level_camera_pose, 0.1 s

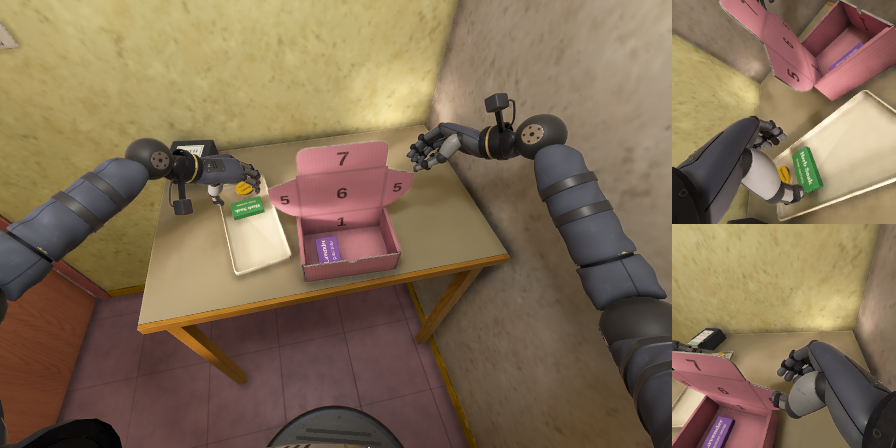R 172 432 504, -72 69 -8, -9 1 100, 23, tips 15 28 124, 21 66 125, 4 65 125, -12 66 121, -28 68 109. L -237 540 504, -4 97 26, -89 9 -44, 73, tips 15 -3 124, 21 -91 125, 4 -91 125, -12 -91 122, -27 -91 108. Base. Head 3 52. Camera 1443, 0 79 61, 100 0 0
R543608376428569492491501600023t500500500i500500500m500500500r500500500l500500500 L441635376496597526411509456073t500500500i500500500m500500500r500500500l500500500 B500500500 E500500

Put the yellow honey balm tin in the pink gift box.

R543608376428569493491501600023 L439639387492596528411505454073l500499500
